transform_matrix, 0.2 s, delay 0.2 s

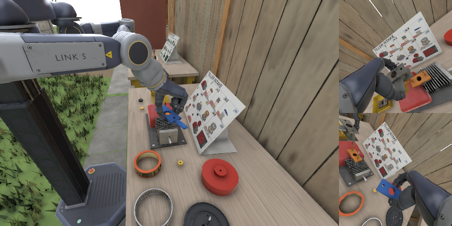R 465 -292 331, 0 0 -100, 91 42 0, 35, tips 15 22 124, 24 71 125, 7 71 125, -10 43 56, -22 42 51. L 472 53 288, 11 0 -99, -99 -3 -11, 73, tips 15 -3 125, 24 -91 126, 7 -91 125, -10 -42 56, -22 -41 51. Base. Camera 380 -688 606, 18 81 -56, 98 -20 1
right matrix: -0.424 0.905 -0.004 0.465 0.905 0.424 0.002 -0.292 0.004 -0.002 -1.000 0.331; gripper: 0.035; thumb: 0.015 0.022 0.124; index: 0.024 0.071 0.125; middle: 0.007 0.071 0.125; ring: -0.010 0.043 0.056; little: -0.022 0.042 0.051
left matrix: 0.030 -0.994 0.108 0.472 -1.000 -0.030 0.004 0.053 -0.001 -0.108 -0.994 0.288; gripper: 0.073; thumb: 0.015 -0.003 0.125; index: 0.024 -0.091 0.126; middle: 0.007 -0.091 0.125; ring: -0.010 -0.042 0.056; little: -0.022 -0.041 0.051
base: 0.000 0.000 0.000

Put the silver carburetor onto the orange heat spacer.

right matrix: -0.425 0.905 -0.003 0.465 0.905 0.425 0.001 -0.292 0.002 -0.002 -1.000 0.331; gripper: 0.020; thumb: 0.017 0.043 0.119; index: 0.022 0.059 0.122; middle: 0.006 0.063 0.122; ring: -0.010 0.044 0.056; little: -0.021 0.041 0.051
left matrix: 0.013 -0.994 0.113 0.481 -1.000 -0.013 -0.002 0.007 0.003 -0.113 -0.994 0.275; gripper: 0.059; thumb: 0.016 -0.025 0.124; index: 0.023 -0.082 0.126; middle: 0.006 -0.079 0.124; ring: -0.011 -0.042 0.056; little: -0.022 -0.042 0.051
